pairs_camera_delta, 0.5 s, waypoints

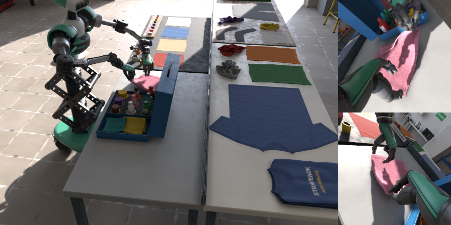R -275 -240 2269, 6 80 60, 93 -27 26, 0, tips 14 40 125, 22 51 126, 8 52 126, -10 43 56, -22 42 51. L -176 -297 2422, -6 84 55, -32 -54 78, 51, tips 15 -13 124, 24 -80 125, 7 -80 126, -10 -40 66, -21 -39 59. Base. Camera 2002, 0 -81 -58

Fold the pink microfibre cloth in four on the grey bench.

R: thumb thumb_x=+5 thumb_y=+29 thumb_z=-13 index index_x=-3 index_y=-16 index_z=-7 middle middle_x=-2 middle_y=-13 middle_z=-7 ring ring_x=+0 ring_y=+0 ring_z=+0 little little_x=+0 little_y=+0 little_z=+0 | L: position x=+0 y=+8 z=+6 grip=+1 thumb thumb_x=+0 thumb_y=+1 thumb_z=-1 index index_x=+0 index_y=+0 index_z=+0 middle middle_x=+0 middle_y=+0 middle_z=-1 ring ring_x=+0 ring_y=+0 ring_z=+0 little little_x=+0 little_y=+0 little_z=+0 | base forward=+0 left=+0 turn_left=+0.0
